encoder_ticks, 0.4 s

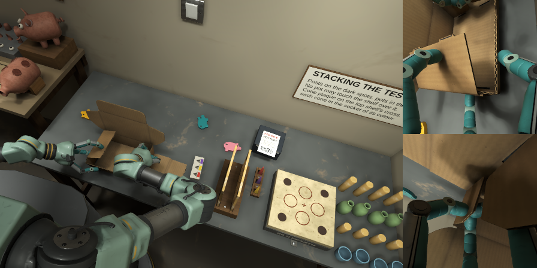R joints 49 35 -89 112 39 -93 24, 497 -135 49, 61 0 -79, 0 100 0, 0, tips 0 -11 132, 5 4 132, -6 4 132. L joints 18 42 -54 114 55 -41 80, 421 61 72, 41 -70 -58, -91 -38 -19, 88, tips 0 52 147, 46 -25 146, -45 -26 146. Torso joints 438. Base. Camera 34 -431 1034, 54 10 -84, 26 -96 6
2601,2444,1036,3322,2492,995,2325,0,0,-11,132,5,4,132,-6,4,132,2258,2526,1436,3350,2678,1579,2958,88,0,52,147,46,-25,146,-45,-26,146,438,0,0,2048

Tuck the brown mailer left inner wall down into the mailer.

2601,2443,1035,3319,2492,996,2324,0,0,0,124,-9,-5,119,8,-5,119,2245,2435,1489,3397,2588,1295,3219,75,0,46,146,37,-21,145,-37,-21,146,438,0,0,2048
